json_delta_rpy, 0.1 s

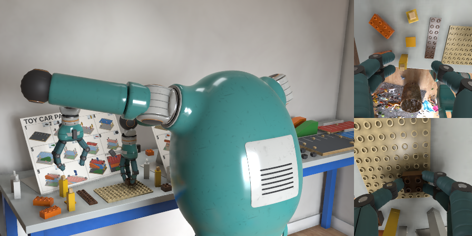R 440 126 35, -1 -1 -100, 100 1 -1, 26, tips 0 -22 145, 12 21 146, -12 21 146. L 399 372 152, 1 0 -100, 5 -100 0, 58, tips 0 38 145, 12 -37 147, -12 -37 147. Base. Camera -1074 863 714, 82 -51 -25, -53 -85 3

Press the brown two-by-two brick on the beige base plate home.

{"right": {"position": {"x": -0.5, "y": -0.1, "z": 1.0}, "grip": 0.09}}
